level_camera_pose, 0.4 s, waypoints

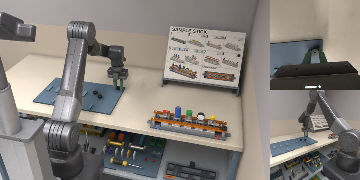R -104 907 1440, 0 100 0, 96 0 -27, 24. Base. Camera 933, -1 54 84, 100 1 0
R474727610500600500596500473024 B500500500

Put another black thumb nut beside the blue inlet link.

R480714602500600500600500501013
